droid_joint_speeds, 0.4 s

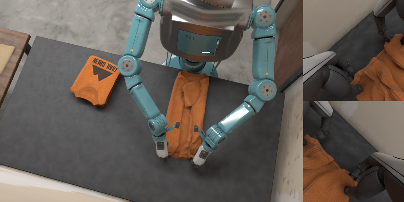R joints 74 13 -82 56 52 -50 44, 640 -56 16, -9 11 -99, 98 17 -7, 12, tips 15 32 124, 21 58 126, 4 60 125. L joints 71 18 -75 60 51 -51 39, 640 93 16, -9 -11 -99, -98 18 7, 12, tips 16 -33 124, 21 -61 125, 4 -60 125. Torso joints 308. Base. Camera 876 -43 1528, -30 -8 -95, -21 98 -2

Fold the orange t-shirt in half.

[-0.01, 0.04, 0.00, 0.08, -0.03, -0.02, 0.05, 1.00, 0.001, 0.012, 0.000, 0.000, -0.018, -0.001, 0.000, -0.014, 0.001, -0.01, 0.03, 0.00, 0.07, -0.03, -0.02, 0.04, 1.00, 0.001, -0.010, 0.002, 0.000, 0.015, 0.001, 0.000, 0.015, 0.000, 0.000, 0.000, 0.000, 0.000]
